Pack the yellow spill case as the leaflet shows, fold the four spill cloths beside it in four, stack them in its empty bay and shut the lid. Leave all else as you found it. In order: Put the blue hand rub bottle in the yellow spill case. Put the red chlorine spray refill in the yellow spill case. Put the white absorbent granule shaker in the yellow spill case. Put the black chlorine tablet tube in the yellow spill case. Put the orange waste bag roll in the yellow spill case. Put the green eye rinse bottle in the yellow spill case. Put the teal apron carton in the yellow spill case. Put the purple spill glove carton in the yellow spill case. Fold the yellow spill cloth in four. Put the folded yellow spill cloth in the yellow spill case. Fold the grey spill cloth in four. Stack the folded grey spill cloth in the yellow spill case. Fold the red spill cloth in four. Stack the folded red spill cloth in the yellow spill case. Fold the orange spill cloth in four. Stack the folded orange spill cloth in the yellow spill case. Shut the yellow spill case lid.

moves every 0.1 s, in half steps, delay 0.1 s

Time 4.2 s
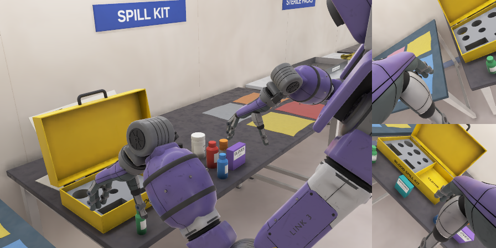C520 R543606503500600500412500547096t515488623i521606624m504606625r487607622e628579528 L459609419500600500588500453096t515512623i521394624m504394625r487393622e521608365

hold
B503501498
B512503493
B525507485
B538510478
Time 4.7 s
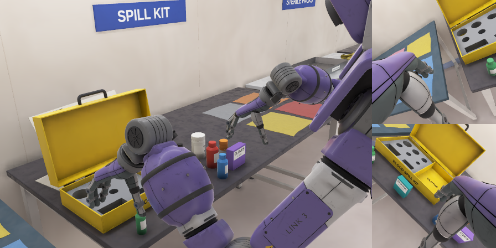C520 R542606504499600500412499548096t515488623i521606624m504606625r487607622e627579528 L457609421500600500588500452096t515512623i521394624m504394625r487393622e518608366

B548512472
B556513468
B561515465
B563515463
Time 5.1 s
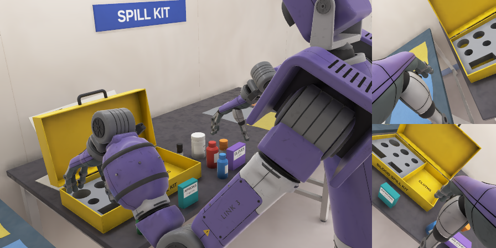C520 R529606515500600500417500555096t515488623i521606624m504606625r487607622e617579531 L437609439500600500583500445096t515512623i521394624m504394625r487393622e496608378

B563515463
B560514465
B555513468
B546512473
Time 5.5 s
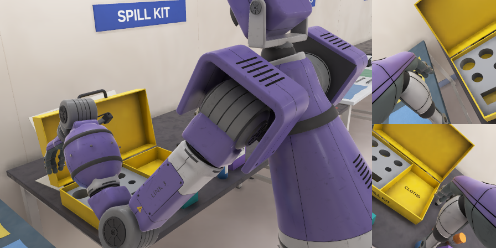C520 R514606530500600500423500564096t515488623i521606624m504606625r487607622e604579536 L415609464500600500577500436096t515512623i521394624m504394625r487393622e467607397

B536509479
B524506486
B511503493
hold
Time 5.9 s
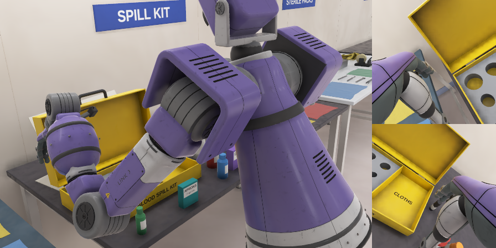C520 R507606538500600500427500568096t515488623i521606624m504606625r487607622e596579540 L404610479500600500573500432096t515512623i521394624m504394625r487393622e451607410

hold
hold
hold
hold
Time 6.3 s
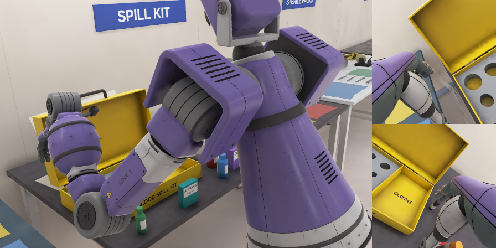C520 R508606538500600500427500568096t515488623i521606624m504606625r487607622e596579540 L405609478500600500573500432096t515512623i521394624m504394625r487393622e451608411

hold
hold
hold
Ri501500500r500495501
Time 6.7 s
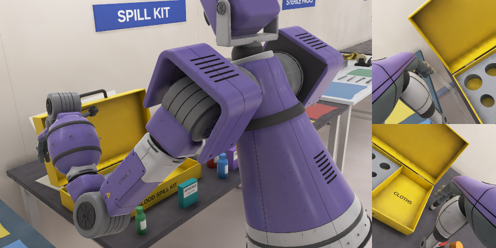C520 R508606538500600500427500568096t515488623i521606624m504606625r487607622e596579540 L405609478500600500573500432096t515512623i521394624m504394625r487393622e450608411

Rm501500500r500472499
Ri502500500m502500500r501441477
Rr502443452
Rr504469449
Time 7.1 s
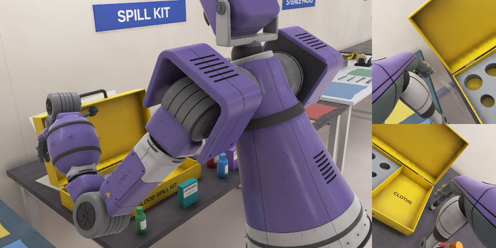C520 R508606538500600500427500568096t515488623i523605624m505606625r487556609e596579540 L405609478500600500573500432096t515512623i521394624m504394625r487393622e450608411

hold
Rr500499492
Rr500500497
R503502501t500504501i500493501m500496500 L501500497
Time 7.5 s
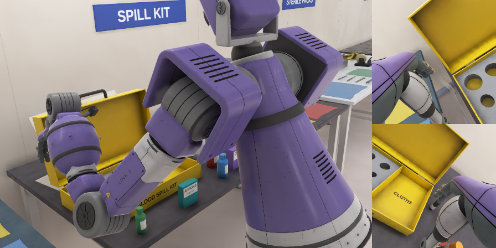C520 R508606538500600500427500568096t515488623i523606624m506606625r490539568e596579540 L405609478500600500573500432096t515512623i521394624m504394625r487393622e450608411

R507506501t500510501i500487501m500490500r500501498 L501500493500502500500
R514512502t500511501i500486500m500488500 L505500487500504500500
R522520505t500513500i501489500m500488500 L508498479500506500500
R530526508t500512500i501488500m500488500 L511498471500508500500
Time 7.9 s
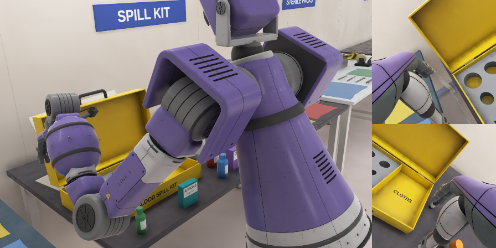C520 R510608538500600500427500568079t515499624i523591625m506595625r490540566e599578540 L406609476500600500572500430096t515512623i521394624m504394625r487393622e451608409

R534530511t500512500i500489500m500488500 L511500462500510500500
R536532512t500506500i500495500m501489500 L514500454500512500500
R538534511t500504500i500497500m501495500 L515500447500514500500
R537532507t500504500m500497500 L516498444500514500500
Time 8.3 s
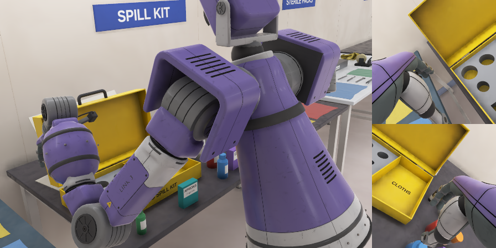C520 R517614540500600500427500568054t515511624i524580625m506580625r490540566e609569537 L408609468500600500566500425096t515512623i521394624m504394625r487393622e452609402

R536534505 L517498443499514498500
R533534504t500504500i500497500m500497500 L517498441499514498500
R529534504t500501500i500499500m500499500 L517500441500516500500
R522532505 L517500443500516500500e513492434
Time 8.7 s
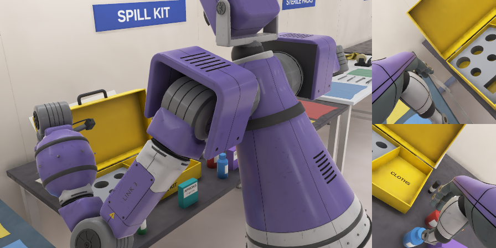C520 R524622541500600500427500568048t515515624i524577625m506578625r490540566e615555536 L412609455500600500558500418096t515512623i521394624m504394625r487393622e455610391

R516528506i500501500 L517498443497514499500e511484429
R512526501 L517498443497514499500
R509526500 L515498448500514500500
R507528501 L515500453500512500500
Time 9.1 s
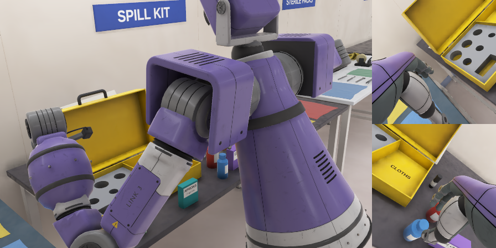C520 R527627542500600500427500568048t515515624i524578625m506578625r490540566e616551536 L415608443500600500549500413096t515512623i521394624m504394625r487393622e458608378

R505526502 L513500456499510498500
R503526501 L511500462499510498500e513490461
R502528499 L509500467500508500500e511484457
R500526500 L507500472500506500500e511486466
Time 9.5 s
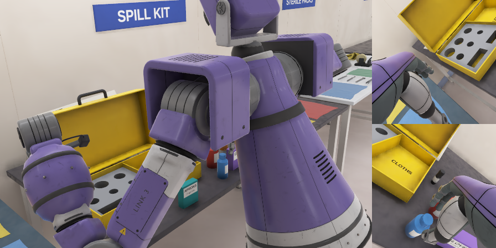C520 R528633542500600500427500568048t515515624i524578625m506578625r490540566e616555535 L418608435500600500542500409096t515512623i521394624m504394625r487393622e462607370

R500524500 L506498480500506500500
R500522500 L505500482
R500518500 L503500488499504498500
R498510501 L503500492
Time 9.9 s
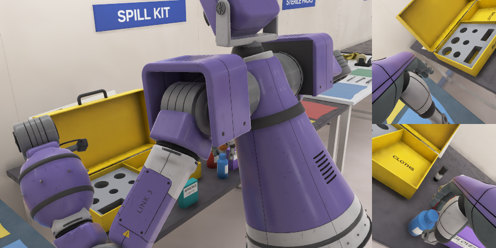C520 R528638542500600500427500568048t515515624i524578625m506578625r490540566e616560534 L419608430500600500539501408096t515512623i521394624m504394625r487393622e465606365

hold
hold
hold
Rt500505500i500495500m500495500
hold
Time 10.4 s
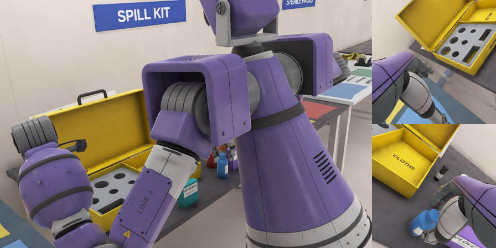C520 R528639542500600500427500568048t515515624i524578625m506578625r490540566e616561534 L420608430501600500538500407096t515512623i521394624m504394625r487393622e465605364

Rt500505500i500495500m500495500
Rt500504500i500495500m500495500
Rt500504500i500495500m500495500
Rt500504500i500495500m500495500
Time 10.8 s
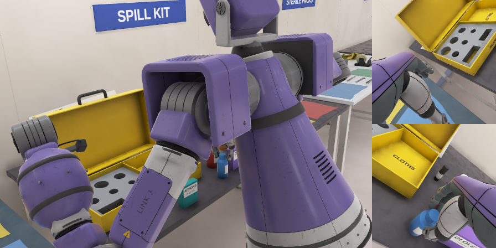C520 R528639542500600500427500568035t515521624i524570625m506571625r490540566e616561534 L419608430501600500538500407096t515512623i521394624m504394625r487393622e465605364

Rt500504500i500495500m500495500
Rt500504500i500495500m500495500
Rt499505500i500495500m500494500
R502502499t499500500i500495500m500499500
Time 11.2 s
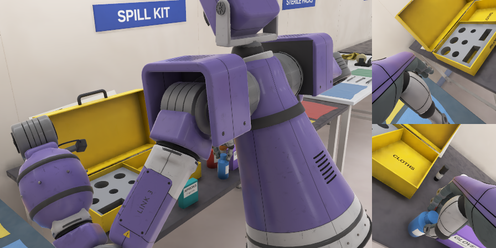C520 R528639542500600500427500568025t516525625i524564625m506565626r490540566e616561534 L419608430500600500538500407096t515512623i521394624m504394625r487393622e465605364

Ri500495500
Rt500503500i500499500m500497499
Rt501510498i499497498m500495498r500500499
Rt501515496i499494497m500492497r500500497
Rt501517496i498493498m500491497
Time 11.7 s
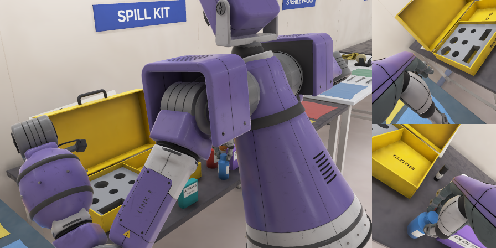C520 R528639542500600500427500568023t515526625i524562626m506564626r490540566e616561534 L419608430500600500538500407096t515512623i521394624m504394625r487393622e465605364

Rt501516496r500500497
Rr500500497
hold
Rr500500497
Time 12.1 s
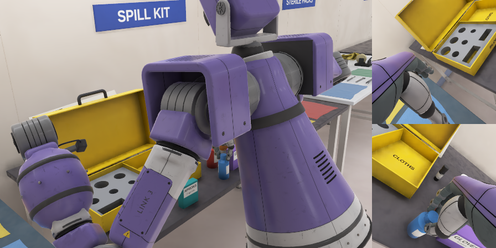C520 R528639542500600500427500568021t515527625i524562626m507565626r490540562e616561534 L419608430500600500538500407096t515512623i521394624m504394625r487393622e465605364

hold
Rr500501497
R500500500
R500498500
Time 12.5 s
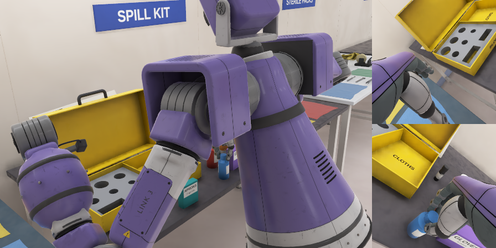C520 R528639542500600500427499568021t515527625i523562626m507565626r490541558e616561534 L419608430501600500538500407096t515512623i521394624m504394625r487393622e465605364

R500496500r500501499
hold
R498494501
R498494501r500501499
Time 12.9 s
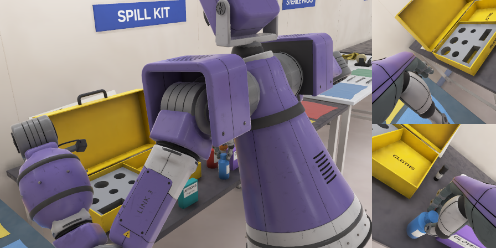C520 R529639542500600500427500568021t515527624i523562626m507565626r490542557e616561534 L420608430501600500538500407096t515512623i521394624m504394625r487393622e465605364

R500492500
R500492500
R500490500
R500488500
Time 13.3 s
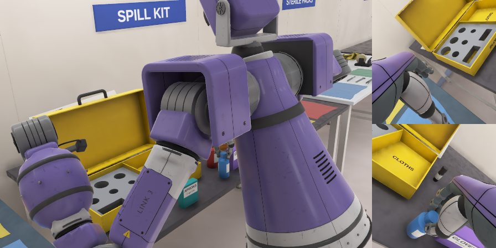C520 R528637542500600500427500568021t515527624i523562626m507565626r490543556e616559535 L419608430500600500538500407096t515512623i521394624m504394625r487393622e465605364

R500486500
hold
hold
hold
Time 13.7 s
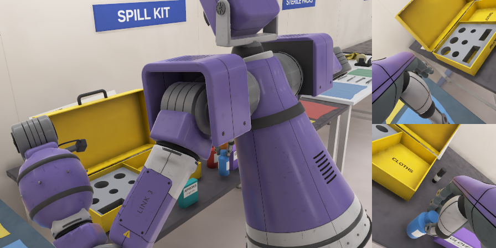C520 R528635542500600500427500568021t515527624i523562626m507565627r490543556e616557535 L419608430500600500538500407096t515512623i521394624m504394625r487393622e465605364

R498488501
R497474504
R494454505
R491444504
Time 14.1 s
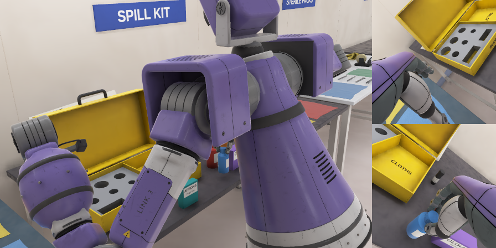C520 R528631543500600500427500568021t515527624i523562626m507565627r490543556e616555535 L419608430500600500538500407096t515512623i521394624m504394625r487393622e465605364

R480440505
R463448502500498500500
R439466498500496500500
R421486493500494500500e445660500
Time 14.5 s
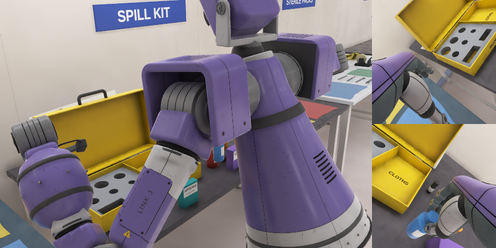C520 R522620544500600500426500568021t514527624i523562626m507565627r490543556e615554536 L419608430500600500538500407096t515512623i521394624m504394625r487393622e465605364

R411496489500494500500
R407498486501494502500
R409502485501494502500
R410500487501494502500
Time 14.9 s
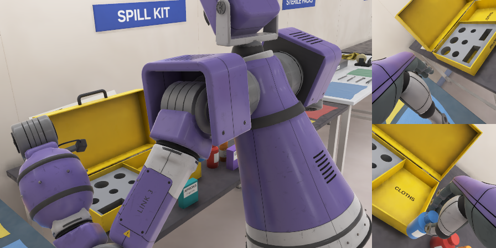C520 R504619541499600500423499564021t514527624i523562626m507565627r490543556e600583536 L419608430500600500538500407096t515512623i521394624m504394625r487393622e465605364

R411498489501494502500 L500500500
R411500489501494502500
R413500488503494501500
R410500487503494501500
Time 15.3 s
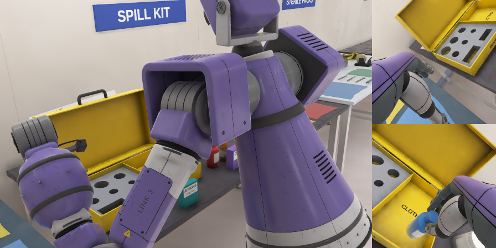C520 R485619539499600500421499561021t514527624i523562626m507565627r490543556e578594536 L419608430500600500538500407096t515512623i521394624m504394625r487393622e465605364

R411498489501494502500
R411498489501494502500
R411500489501494502500
R413500488501494502500
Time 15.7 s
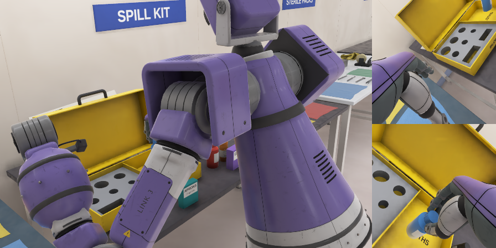C520 R466619537499600501418498557021t514527624i523562626m507565627r490543556e559597535 L419608430500600500538500407096t515512623i521394624m504394625r487393622e465605364

R413500488501496502500
R413498488501496502500e425486487
R420500489501494502500
R430500491501494502500
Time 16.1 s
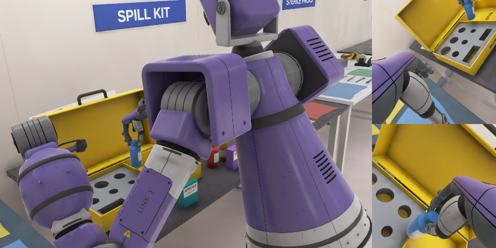C520 R447619534498600502416498554021t514527624i523562626m507565627r490543556e541596531 L419608430501600500538500407096t515512623i521394624m504394625r487393622e465605364

R441506492
R455512495501498502500
R472518498
R482522500
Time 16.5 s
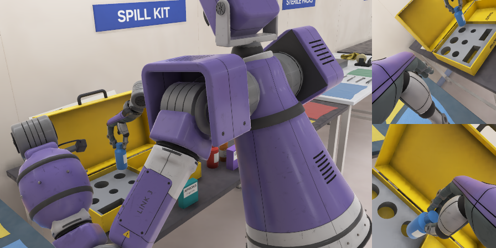C520 R436621533498600502414497552021t514527624i523562626m507565627r490543556e531593528 L419608430500600500538500407096t515512623i521394624m504394625r487393622e465605364

R490524498
R495526498
R497522499
R500518500
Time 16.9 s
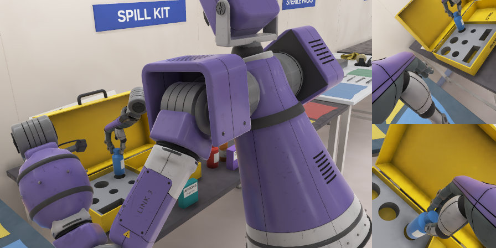C520 R434626533498600502414497552021t514527624i523562626m507565627r490543556e529594526 L419608430500600500538500407096t515512623i521394624m504394625r487393622e465605364

hold
hold
R500500500
hold
R500500500500498500500
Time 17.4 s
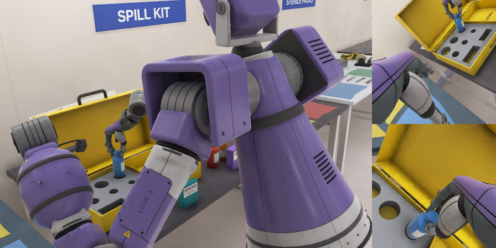C520 R434628533497600502415497552021t514527624i523562626m507565627r490543556e530595525 L419608430500600500538500407096t515512623i521394624m504394625r487393622e465605364

R500500500
R501502502
R501506502
R500510500
